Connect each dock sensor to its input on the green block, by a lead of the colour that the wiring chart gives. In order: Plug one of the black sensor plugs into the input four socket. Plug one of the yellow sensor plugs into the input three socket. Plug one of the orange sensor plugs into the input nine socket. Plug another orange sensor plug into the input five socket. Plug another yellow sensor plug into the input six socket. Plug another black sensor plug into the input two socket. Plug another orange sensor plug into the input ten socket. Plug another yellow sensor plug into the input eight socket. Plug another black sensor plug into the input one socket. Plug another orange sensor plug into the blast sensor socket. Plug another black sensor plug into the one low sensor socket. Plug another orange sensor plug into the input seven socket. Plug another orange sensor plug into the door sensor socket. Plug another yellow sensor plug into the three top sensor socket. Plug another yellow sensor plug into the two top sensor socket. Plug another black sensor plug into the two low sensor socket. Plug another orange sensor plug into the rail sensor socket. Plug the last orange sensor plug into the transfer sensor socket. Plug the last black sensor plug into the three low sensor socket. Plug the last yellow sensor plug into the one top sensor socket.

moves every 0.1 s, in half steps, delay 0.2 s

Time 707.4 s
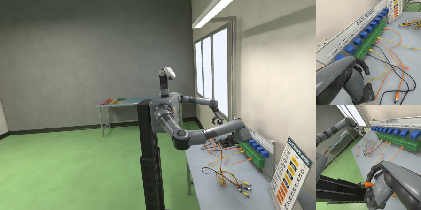C512 R583634547416535540553544572000t515534607i525556609m506545563r486543556e523605498 L627664705458591494424469556012t517473608i526434608m506456575r487460566e545596742

R516374483521534523500
R512372484518528522500
R507370488514522519500
R504370493509518516500
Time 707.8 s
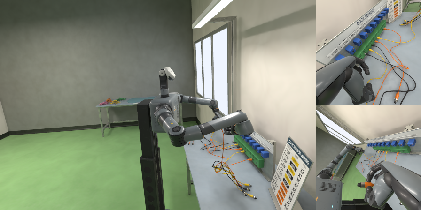C512 R588606544427512567565545562000t515534607i525556609m506545563r486543556e519598495 L627664705458591494424469556012t517473608i526434608m506456575r487460566e545596742

R505370496506514513500e501476498
R503370497503514510500e513498503
R501386498502512506500e518496503
R499402498501510504500e522492504
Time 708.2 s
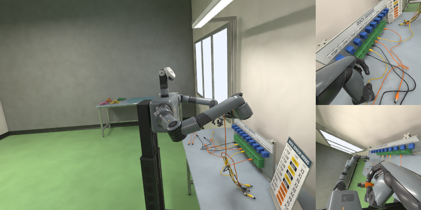C512 R590577543436501577567549556000t515534607i525556609m506545563r486543556e517591494 L627664705458591494424469556012t517473608i526434608m506456575r487460566e545596742

R500418500499510504500e518490503
R501432502501510502500
R501436502501508502500
R500438500501508502500e522490506
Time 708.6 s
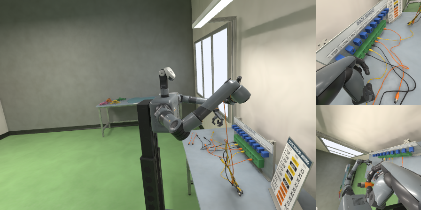C512 R591557543443500582570551549000t515534607i525556609m506545563r486543556e521589494 L627664705458591494424469556012t517473608i526434608m506456575r487460566e545596742

R500438500500510500500e516492504
R500440500502510499500
R498438499502508499500
R496438499502508499500
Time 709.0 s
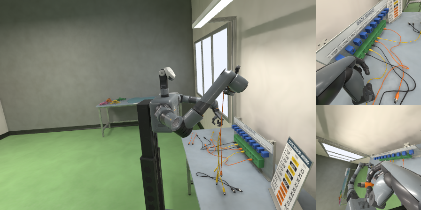C512 R591543543449499586573551544000t515534607i525556609m506545563r486543556e524586495 L627664705458591494424468556012t517473608i526434608m506456575r487460566e545596742

R494438502502510499500
R494442502502510499500
R496464501
hold
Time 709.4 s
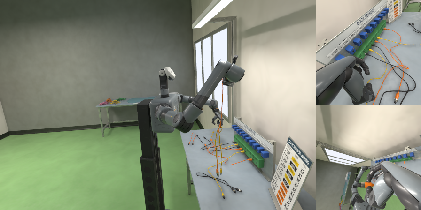C512 R591530543455498589577551540000t515534607i525556609m506545563r486543556e526580496 L627664705458591494424469556012t517473608i526434608m506456575r487460566e545596742

R501500498
R501500498
R500500500502500499500
hold
